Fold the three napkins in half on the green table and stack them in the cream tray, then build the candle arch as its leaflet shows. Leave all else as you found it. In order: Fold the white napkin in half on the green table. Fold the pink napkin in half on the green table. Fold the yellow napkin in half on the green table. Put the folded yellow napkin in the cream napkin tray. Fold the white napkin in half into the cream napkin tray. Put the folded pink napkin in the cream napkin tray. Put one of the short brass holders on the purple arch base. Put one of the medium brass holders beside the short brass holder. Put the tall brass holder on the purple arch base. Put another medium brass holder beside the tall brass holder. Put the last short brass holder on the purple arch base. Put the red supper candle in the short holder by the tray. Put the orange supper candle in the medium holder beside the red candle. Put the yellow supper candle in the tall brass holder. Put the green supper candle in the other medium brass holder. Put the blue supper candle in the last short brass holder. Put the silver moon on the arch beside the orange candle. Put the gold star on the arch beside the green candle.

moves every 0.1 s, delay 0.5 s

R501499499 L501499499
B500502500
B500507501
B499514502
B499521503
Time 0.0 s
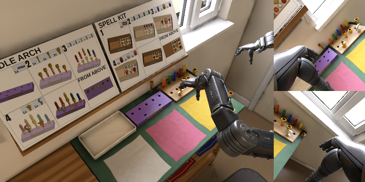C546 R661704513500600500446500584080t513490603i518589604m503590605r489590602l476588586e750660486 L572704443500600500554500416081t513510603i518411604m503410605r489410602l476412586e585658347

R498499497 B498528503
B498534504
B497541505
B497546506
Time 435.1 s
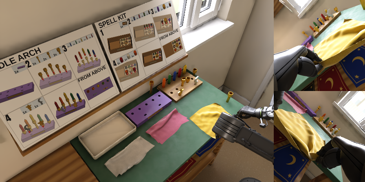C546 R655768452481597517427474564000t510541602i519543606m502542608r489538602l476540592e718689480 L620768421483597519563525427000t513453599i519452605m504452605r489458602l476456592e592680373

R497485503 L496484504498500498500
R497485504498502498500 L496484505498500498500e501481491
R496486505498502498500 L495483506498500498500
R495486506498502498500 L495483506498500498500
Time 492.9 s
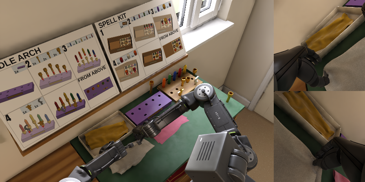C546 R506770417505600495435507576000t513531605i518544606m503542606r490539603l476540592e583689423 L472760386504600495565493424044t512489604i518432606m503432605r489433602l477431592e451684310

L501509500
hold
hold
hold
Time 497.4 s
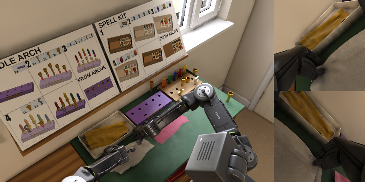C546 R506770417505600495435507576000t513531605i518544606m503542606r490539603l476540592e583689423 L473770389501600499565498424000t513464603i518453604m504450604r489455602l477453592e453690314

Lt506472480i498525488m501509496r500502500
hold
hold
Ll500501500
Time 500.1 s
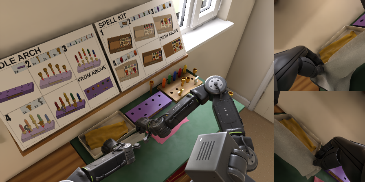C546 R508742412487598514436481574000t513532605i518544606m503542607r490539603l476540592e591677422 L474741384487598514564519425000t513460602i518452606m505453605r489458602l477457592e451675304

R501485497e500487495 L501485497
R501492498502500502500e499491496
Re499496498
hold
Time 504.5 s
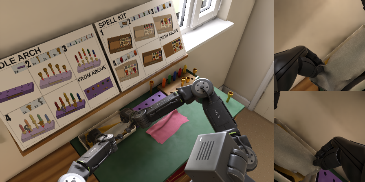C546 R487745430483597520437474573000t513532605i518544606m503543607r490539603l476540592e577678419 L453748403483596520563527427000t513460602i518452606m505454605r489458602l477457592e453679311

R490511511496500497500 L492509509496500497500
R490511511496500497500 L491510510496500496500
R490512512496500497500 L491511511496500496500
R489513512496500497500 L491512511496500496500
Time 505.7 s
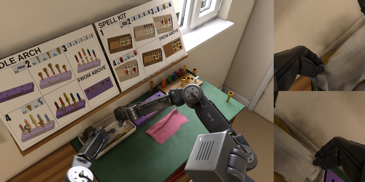C546 R478756440492599509435489575000t513532605i518544606m503542607r490539603l476540592e567685417 L446757411493599508565510424000t513460602i518452606m505454605r489458602l477457592e457685320

R494511507496500497500 L494508506497500497500
R497508504 L496505504498500498500
R498503501499500499500
hold
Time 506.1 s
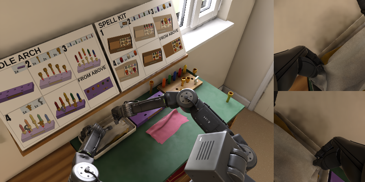C546 R475761444498600501435498576000t513532605i518544606m503542607r490539603l476540592e561691414 L443762415499600501565501424000t512460602i518452606m505453605r489458602l477457592e460690326

R501499499
hold
hold
hold
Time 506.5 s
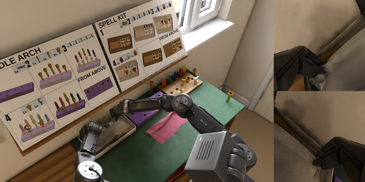C546 R473765447502600497435503576000t513532605i518544606m503542607r490539603l476540592e557695412 L441764417503600497565496424000t512460602i518452606m505453605r489458602l477457592e462694329

R502499499 L503498497499500499500
L506497495497500498500
R503498499 L507497494496500497500
R503499498e501505502 L508497493495500497500
R503499498e501505501 L508498493495500496500
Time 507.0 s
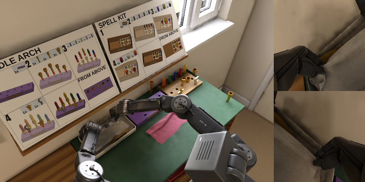C546 R472765447502600497435504576000t513532605i518544606m503542607r490539603l476540592e557696412 L441764417503600497565496424000t512460602i518452606m505453605r489458602l477457592e463694329

R503500498e500507501 L508499493496500496500
Re499504500 L506501494497500497500
L505502495
L503502497
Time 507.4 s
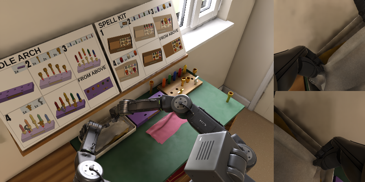C546 R473765447502600497435504576000t513532605i518544606m503542607r490539603l476540592e557696412 L442764416505600494565492424000t512460602i518452606m505453605r489458602l477457592e462694329

hold
hold
hold
hold
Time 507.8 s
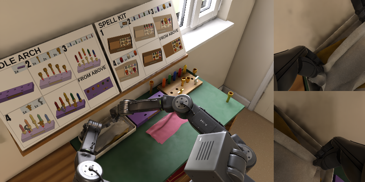C546 R473765446502600497435504576000t513532605i518544606m503542607r490539603l476540592e558697413 L445764414509599490564486425000t512460602i518452606m505453605r489458602l477457592e462693329

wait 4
Rt505539475i497478488m501487492r500501500l500501500 L501499498t506470479i498522488m499510495
R501498498500501500500t502527488i498486494m501493495r500503500l500503500 Lt503484491i499514494m499505497r500497500l500497500
Rt500504498i499503499m500505499r500511500l500508500 L500499499t501507501i499500499m500496500r501493500l500492500
Rt499502500i498502500m499502499r500507500l501504499 L499498500t500510503m501498501r500493500l500496499
Rt498495500i498507499m499507499r500507500l500509500 Lt500517503i499494500m501492501r500490500l500492500
Rt499497500i499503499m500503499r500502500l500504500 L499498501t500511502i500496500m500497501r500496500l500496500
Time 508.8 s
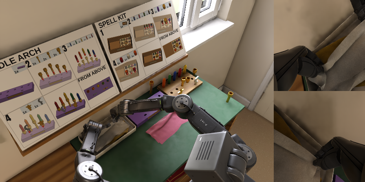C546 R473765446502600497435504576000t513532605i518544606m503542607r490539603l476540592e558697413 L445765414509599489564486425000t512460602i518452606m504453605r489458602l477457592e462694329

R502498499t500493499i500507499m500507499r500507500l500507500 L499498501t500509500i500493500m500494500r500493500l500492500
R502497499t500498499i500502500m500501500r500503500l500503500 L499498501t500501500i500499500m500499500r500499500l500497500
R502496499t500494500i500506501m500506501r500507500l500507500 L499497501t500504499i500494500m500494499r500494500l500493500
R501495499t500497500i500503500m500503500r500504500l500505500 L499496501t500501500i500498500m500498500r500498500l500497500
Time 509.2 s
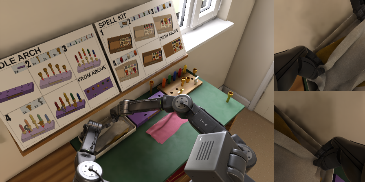C546 R473765446502600497435504576003t513532605i518547606m503547606r490547602l477547591e558696413 L444764414509599489564486425007t513469605i517451605m504450605r489450602l477450592e462694329

R501493499501500501500t500492500i500508500m500508500r500508500l500509500 L499493501501500501500t500505500i500494500m500495500r500494500l500494500
R501491499t500498500i500502500m500502500r500502500l500502500 L500490501502500502500t500503500i500498500m500498500r500497500l500498500
R501487499502500502500t500495500i500505500m500505500r500505500l500505500 L500487500t500504500i500497500m500496500r500496500l500497500
R502484498502500502500i500502500m500502500r500502500l500502500 L501484499502500502500t500502500m500498500r500499500e500489499
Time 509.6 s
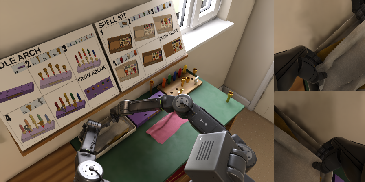C546 R473765446502600497435504576012t512527604i518552605m503552605r490552602l477553592e558696413 L444764415509599489564486425018t513476605i517446605m504445605r489446602l477444592e463694329

R502481498503500503500t500496500i500503500m500503500r500503500l500503500 L502481498503500503500t500502500i500498500m500498500r500498500l500498500
R502479498504500503500i500502500m500502500r500502500l500502500 L503479496504500503500t500502500i500498500l500498500
R502479498505500504500m500502500 L505478494505500504500m500499500
R503478497505500504500t500498500i500502500m500502500r500502500l500502500 L508478491505500504500t500502500i500498500m500498500r500498500l500498500
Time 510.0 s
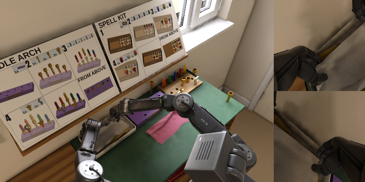C546 R473762446501600498435502576025t512521604i518558605m503558605r489559603l477560592e559694413 L443761415508599491565488425028t512481605i517440605m504440605r489440602l477438592e462693329

R509479489504500504500 L514479484504500504500
R517479480504500504500t500497500i500503500m500502500r500502500l500503500e520478507 L520479476504500504500t500502500i500498500m500498500r500498500l500498500
R526480470504500504500i500502500m500502500 L527480468504500503500m500498500r500498500e490472473
R530482466504500504500 L530482465504500503500e491474473
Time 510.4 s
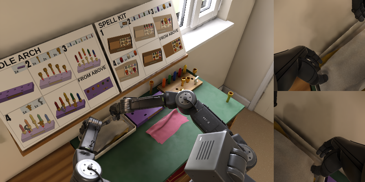C546 R474755446498600503436497576031t512517604i518562605m503562605r489562603l477564592e562690415 L444755415504600495565493424032t512483605i517438605m503438605r489438602l477436592e461687326

R524488473 L523488472503500502500e494483481
L513494484
R504499494
hold
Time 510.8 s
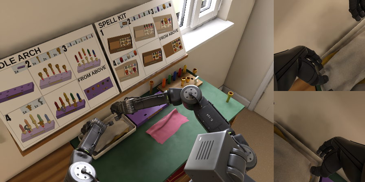C546 R478749441493599508436489576037t512515604i518564605m503564605r489564603l477567592e568683417 L449748409499600500565501424037t512485605i517436605m503436605r489436602l477434592e458678319

hold
hold
R502499499501500500500
hold
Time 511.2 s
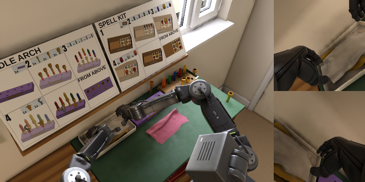C546 R483746435490599511436486576038t512514604i518565605m503565605r489564603l477567592e574679418 L455745402497600503565504424037t512485605i517436605m503435605r489435602l477434592e456674314

L501500499
hold
hold
L501499499
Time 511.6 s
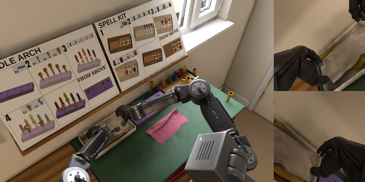C546 R483746434491599510436486576038t512514604i518565605m503565605r489564603l477567592e574679418 L455746402498600503565504424037t512485605i517436605m503435605r489435602l477434592e456674314

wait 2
B500497500
B500489500
B500477500
B500465499
B500455499
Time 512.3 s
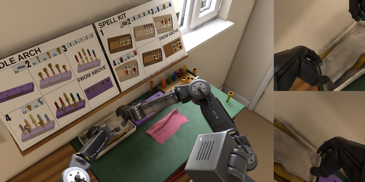C546 R483746435491599511436486576038t512514604i518565605m503565605r489564603l477567592e574679418 L455746402498600503565504424037t512485605i517436605m503435605r489435602l477434592e456674314

B499446499
B499439499
B500435498
B500433498
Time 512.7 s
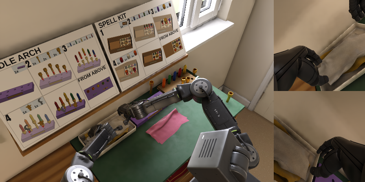C546 R489746440491599511436486576038t512514604i518565605m503565605r489564603l477567592e581679424 L461746407498600503565504424037t512485605i517436605m503435605r489435602l477434592e462674320

B500434499
B500437499
B500443499
B499451499
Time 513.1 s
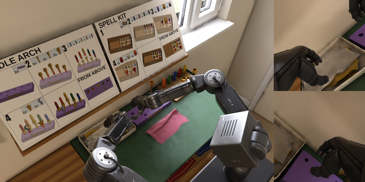C546 R509746456491599511437486576038t512514604i518565605m503565605r489564603l477567592e599679440 L480745424498600503565504424037t512485605i517436605m503435605r489435602l477434592e481674336

B499461499
B500472499
B500484500
hold
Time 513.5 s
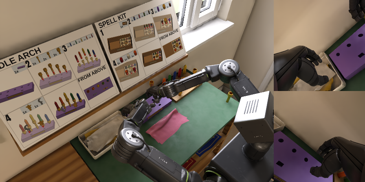C546 R528746472491599511437486576038t512514604i518565605m503565605r489564603l477567592e615679453 L499746440498600503565504424037t512485605i517436605m503435605r489435602l477434592e497674349

hold
hold
hold
hold
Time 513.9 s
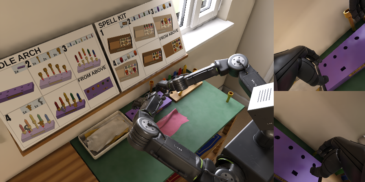C546 R540746483491599511437486576038t512514604i518565605m503565605r489564603l477567592e630679465 L511745450497600503564504424037t512485605i517436605m503435605r489435602l477434592e511674361

hold
hold
hold
R506500494499500499500r500501500 L504501494
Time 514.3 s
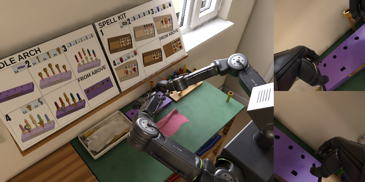C546 R539746482491599511437486576038t512514604i518565605m503565605r489564603l477567592e630679465 L510746449498600503564504424037t512485605i517436605m503435605r489435602l477434592e511674361

R511502489498500498500t501499500i500501500m500501500r500502500l500501500 L509502490t501502500i500499500m500499500r500499500l500499500
R516503485497499497500 L513503486499500499500
R518503482496499497500t500498500i500502500m500502500l500501500 L514504484t500502500i500498500m500499500r500498500l500498500
R519503481496499497500 L515505483498500499500m500499500r500499500
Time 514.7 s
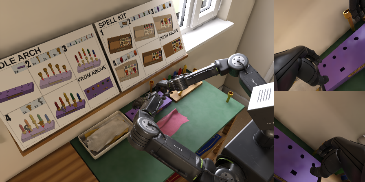C546 R539746482491599511437486576038t512514604i518565605m503565605r489564603l477567592e630679465 L511746450498600503564504424037t512485605i517436605m503435605r489435602l477434592e511674361

R520504480495499496500t500498500i500502500m500502500r500502500l500502500 L516506482t500502500i500498500m500498500r500498500l500498500
R521505479495499496500e508495501 L517507481498499499500
R522506478495499495500 L517508481
R522508478496500496500 L516510482e499500498
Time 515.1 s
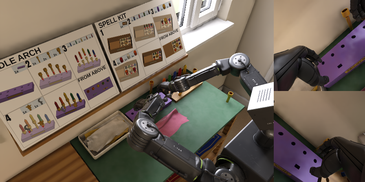C546 R544747478493599508436490576040t513513604i518566605m503566605r489566603l476568592e633679466 L514747446498600502564503424040t513487605i517435605m503434605r489434602l477433592e510673360

R520511480497500497500 L514512483499500499500
R518513482 L513513485
R516515484 L512514486
R515515485 L511514487
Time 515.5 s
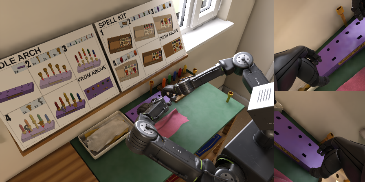C546 R549748472497600503435495576043t513512604i518567605m503568605r489568603l476570592e636678467 L518749441499600501565501424043t513489605i517433605m503433605r489432602l477431592e509673358

R513514486 L509512489
R509510490 L507508492
hold
hold
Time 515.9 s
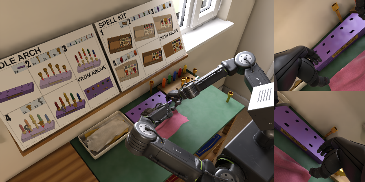C546 R556752466500600500435500576043t513511604i518567605m503568605r489568603l476570592e638678467 L523753436500600500565500424044t513489605i517433605m503432605r489432602l477431592e509674357

hold
hold
hold
R500507502t500501500r500499500l500499500 L502509500
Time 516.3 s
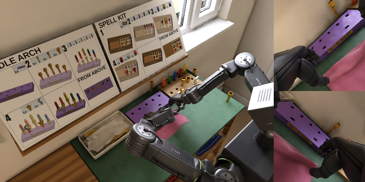C546 R560757462500600500435500576043t513511604i518567605m503568605r489568603l476570592e640680468 L526757432500600500565500424044t513489605i517433605m503432605r489432602l477431592e508676357

R498516504i500498500m500498500r500498500l500498500 L503518501
R497523506499500499500t500506500 L503525501500500499500
R496525506t500501500e490513500 L501526501499500499500e496526504
R497524504499500499500 L500523500
R499521501 L500520498
R500517499 L501515499
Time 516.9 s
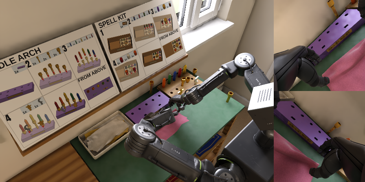C546 R560758462500600500435500576043t513512604i518567605m503568605r489568603l476569592e640681468 L526758432500600500565500424044t513489605i517433605m503432605r489432602l477431592e508677357

R501511499 L501511499
R501506500
hold
hold
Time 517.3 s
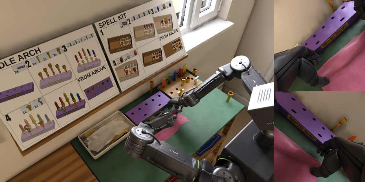C546 R558766464501600499435502576039t513514604i518566605m503566605r489566603l476568592e637685469 L526767433501600499565498424044t513489605i517433605m503432605r489432602l477431592e507684359

Rt500502500i500498500m500497500r500497500l501498500 Lt500497500i500503500m500503500r500503500l500502500
Rt501507500i500496500m500498500r500494500l501494500 Lt500492500i500504500m500502500r500506500l500506500
Rt500502500i500498500m500498500r500498500l500499500 Lt500498500i500502500m500502500r500502500l500501500
Rt500508499i500496499m500497499r500496500l500495500 Lt500492499i500504500m500503500r500505500l500504500
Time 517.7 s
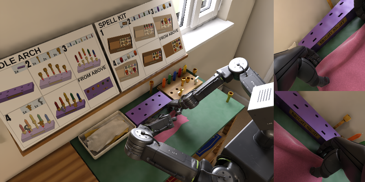C546 R558770464501600499435502576040t512513604i518566605m503566605r489566603l476568592e636688469 L526770433501600499565498424044t513489605i517433605m503432605r489432602l477431592e507688360

Rt500501500i500498500m500497500r500499500l500499500 Lt501485497i500509499m500506499r500505500l500505500
Rt500506500i500497500m500498500r500495500l500495500 Lt502475492i500514497m500508498r500505500l500506500
Rt500499501i500500501r500498500l500499500 Lt503471488i500517495m500511497r500505500l500506500
Rt500503500i500498500m500499500r500496500l500496500 Lt502479491i500513496m500509498r500506500l500506500
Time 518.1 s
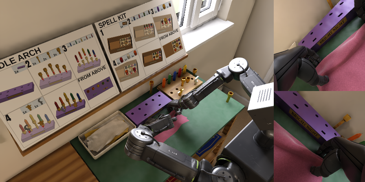C546 R558770464501600499435502576033t513517604i518563605m503564605r489562603l477564592e636688469 L526770433501600499565499424036t513484605i517436605m503434605r489436602l477434592e507688359

Rt501515496i500491498m500494499r500496500l500496500 Lt500495499i500506499m500505500r500506500l500505500
Rt500502500i500499500m501500500r500499500l500499500 Lt500502502i499505499r500505500l500505500
Rt500508498i500495499m500498499r500498500l500497500 Lt499503502i499504499m500502500r500504499
Rt501516494i500491498m500495499r500497500l500497500 Lt499505503i500502500m500500501r500502499l500501500
